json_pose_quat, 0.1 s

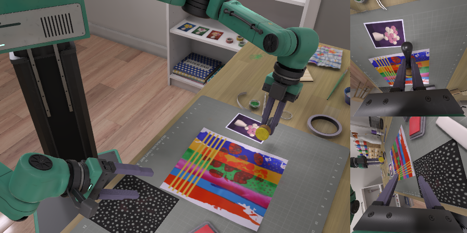R 482 130 78, -7 83 -56, 4 -56 -83, 56. L 433 486 76, 10 -24 -97, 85 53 -5, 12. Camera 957 21 679, -71 29 -65, 38 93 0
{"right": {"position": [0.482, 0.130, 0.078], "rotation": [0.469, -0.882, -0.032, 0.021], "gripper": 0.056}, "left": {"position": [0.433, 0.486, 0.076], "rotation": [0.101, 0.479, 0.868, -0.082], "gripper": 0.012}}

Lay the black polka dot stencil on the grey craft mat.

{"right": {"position": [0.482, 0.131, 0.078], "rotation": [0.469, -0.882, -0.033, 0.021]}, "left": {"position": [0.430, 0.537, 0.061], "rotation": [0.064, 0.464, 0.883, -0.016], "gripper": 0.000}}
